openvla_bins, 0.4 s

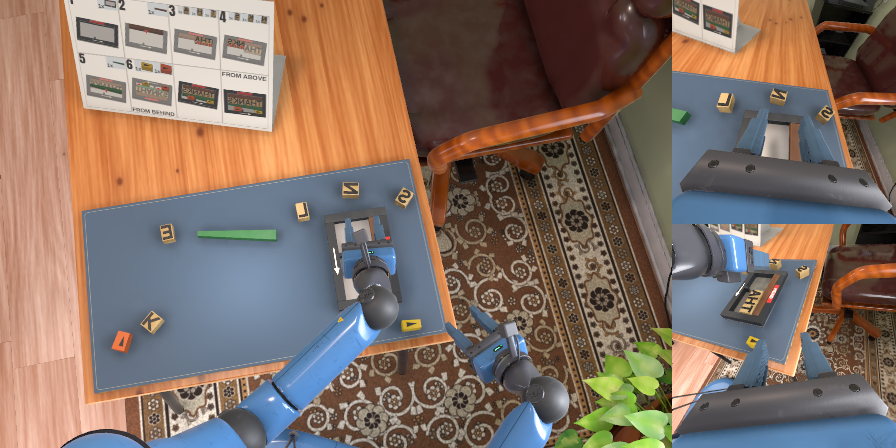R 238 183 1374, -46 -46 76, 83 -53 18, 46. L 52 4 1447, -8 -63 77, 100 -8 4, 44. Base. Camera 2211, 0 -32 -95

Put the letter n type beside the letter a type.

128 128 128 128 128 128 125 115 70 154 127 134 147 141 128 128 128
